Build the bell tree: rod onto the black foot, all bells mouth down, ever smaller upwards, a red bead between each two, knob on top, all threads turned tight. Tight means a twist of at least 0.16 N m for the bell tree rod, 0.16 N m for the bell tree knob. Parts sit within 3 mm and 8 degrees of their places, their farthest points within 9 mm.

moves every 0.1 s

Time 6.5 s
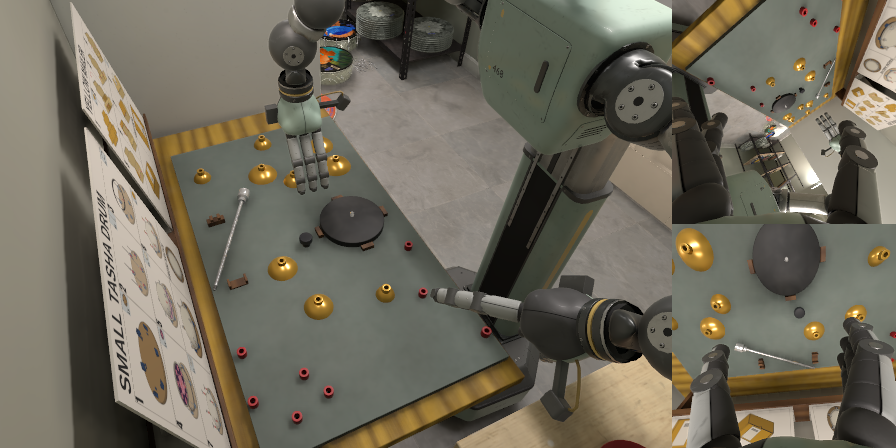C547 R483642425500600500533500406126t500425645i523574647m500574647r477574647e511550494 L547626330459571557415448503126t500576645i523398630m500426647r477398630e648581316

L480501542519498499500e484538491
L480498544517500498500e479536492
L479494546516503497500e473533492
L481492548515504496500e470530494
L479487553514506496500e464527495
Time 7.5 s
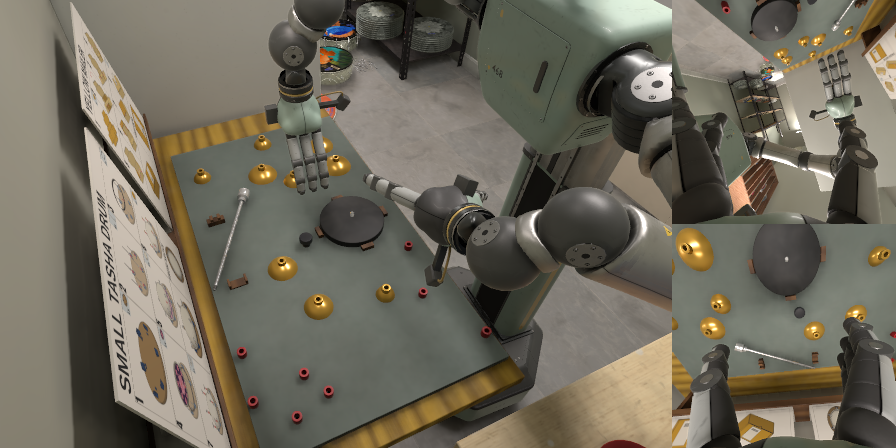C547 R483642425500600500533500406126t500425645i523574647m500574647r477574647e511550494 L530616377481545587406465498126t500576645i523398630m500426647r477398630e620605312

L497489531502505496500e474502501
L499491527501505497500e478501502
L500492523501504497500e481499501
L501493518500503497500e484499502
L501495513500503498500e487497501
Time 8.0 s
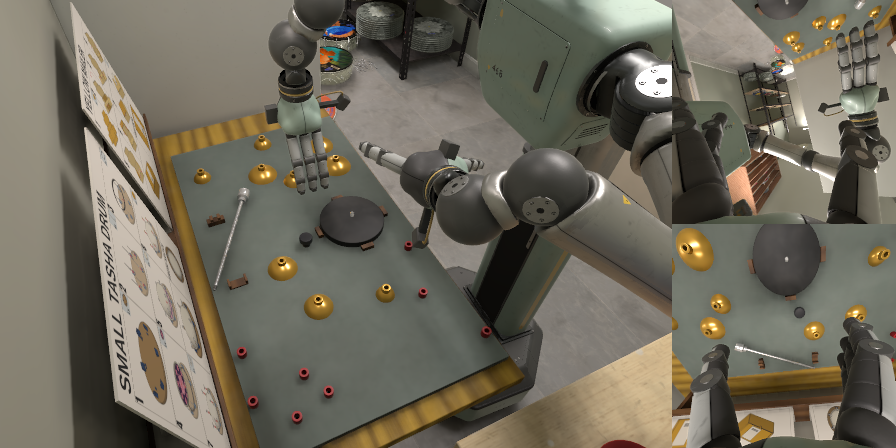C547 R483642425500600500533500406126t500425645i523574647m500574647r477574647e511549494 L530612389491545589404471505126t500576645i523398630m500426647r477398630e609605312

L501497509
hold
hold
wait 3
L501498503
hold
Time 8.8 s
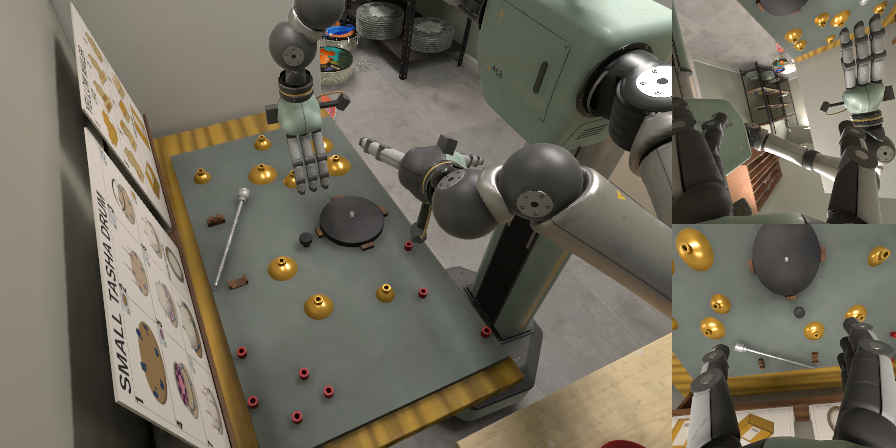C547 R483642425500600500533500406126t500425645i523574647m500574647r477574647e511550494 L530612390492544589404471506126t500576645i523398630m500426647r477398630e608605313

hold
hold
R499500502500502500500t500502500i500498500m500498500r500498500 L501500503499499499500t500497500m500503500
R497502503500505500500t500506500i500494500m500494500r500494500 L501501504497498498500t500494500m500506500
R494505505500509500500t500509500i500491500m500491500r500491500 L500503505494495497500t500491500m500509500
R491506507500513501500t500511500i500490500m500490500r500490500 L499505506492493495500t500490500m500510500
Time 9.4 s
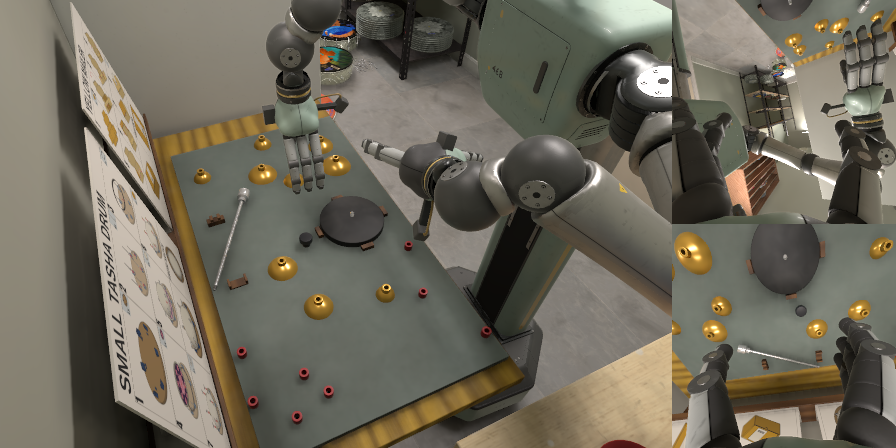C547 R481643426500600500526500403119t500430645i523567647m500567647r477567647e510551494 L530612391490549587404474503120t500570645i523398630m500432647r477398630e607604313

R488508509500516501500t500510500i500490500m500490500r500490500 L499506508490491494500t500490500m500511500e494492500
R487510509499518501500t500508499i500489499m500489499r500489499 L499507509488490493500t500492500m500511500e494486501
R486510509499519501500t500506499i500489499m500489499r500489499 L499508509488489492500t500494500m500511500e491483500
R486510509499519501500t500505500i500489500m500489500r500489500 L498508509488489492500t500494500m500511500e487483501
R486510508500519500500t500506500i500490500m500490500r500490500 L498508509487489492500t500494499m500511498e483481503
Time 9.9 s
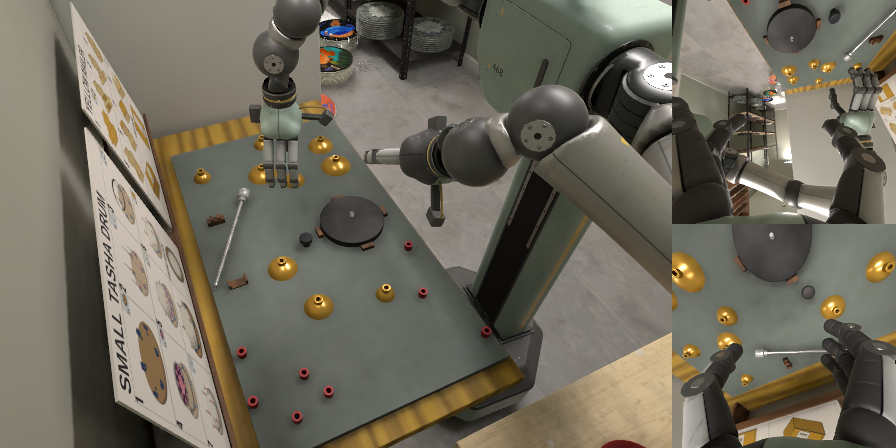C547 R474648430499600500496500400094t500441645i523553646m500553646r477553646e506556496 L529617395483565574402485491094t500559646i523398630m500447647r477398630e604597313

R487511508500519500500t500508499i500489500m500489500r500489500 L498508509487489492500t500493499m500511494e478483505
R487509508500519501500t500509500i500489500m500489500r500489500 L498507509488489492500t500492499m500511490e478481505
R486510509500519501500t500510500i500488500m500488500r500488500 L498508510488489492500t500491500m500511487e476478508
R486510509499518501500t500510500i500488500m500488500r500488500 L498507510488490493500t500491497m500510489e475475511
R486510509499519501500t500510500i500488500m500488500r500488500 L498508510487489492500t500491494m500510494e473473512
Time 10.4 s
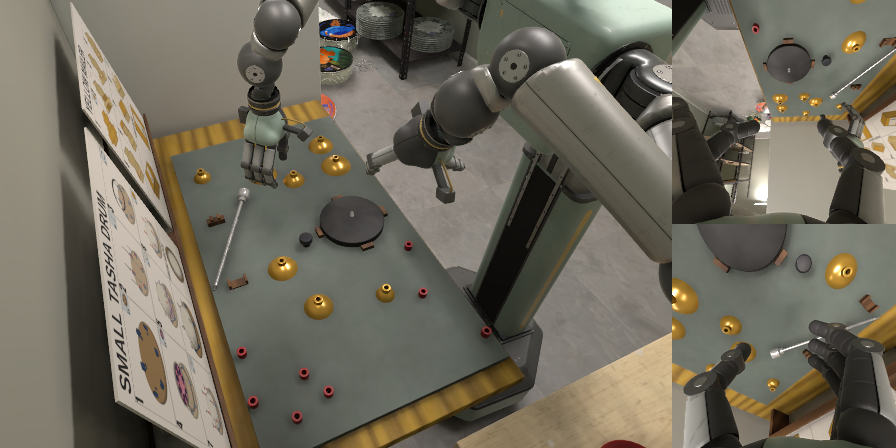C547 R466655434498600500458499409064t500453645i523535647m500535647r477535647e504562497 L527623399481584550404496471062t500548645i523398630m500468633r477398630e592586316

R487510509500519501500t500510500i500488500m500488500r500488500 L498508510487489492500t500491491m500510498e472472515
R486510509500519501500t500510500i500495500m500495500r500495500 L498508509488489493500t500490488m500510499e473472518
R486510509500519501500t500511500i500495500m500495500r500495500 L498506508489491494500t500490489m500511500e476475517
R487509508500519501500t500512500i500497500m500497500r500497500 L499505506491492494500t500490492m500505499e479478517
R487510508500519501500t500512500i500497500m500497500r500497500 L499504505494494496500t500492497m500505500e486482514
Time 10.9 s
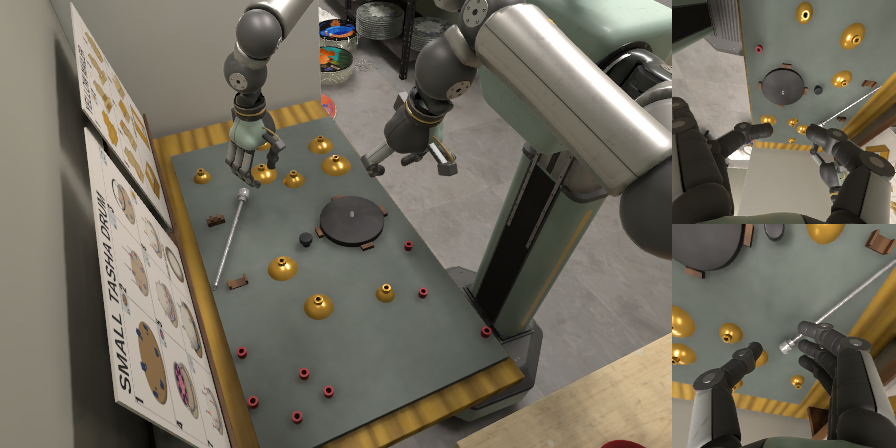C547 R458660439497600501428499430039t500467645i523524647m500524647r477524647e501568497 L526627402485595527411500454032t500532630i523398630m500482631r477398630e580572325

R487510508499519501500t500503499 L500502504496497498500t500494499m500504500e492488509
R487510508499519501500t500506498i500496499m500496499r500496499 L501500502498499499500t500495500m500504500e496494504
R487509508500519501500t500503500i500499500m500499500r500499500 Lt500493500
R487510507500518500500t500503500 Lt500490500
R487510507500518501500t500506499i500498500m500498500r500498500 Lt500495500
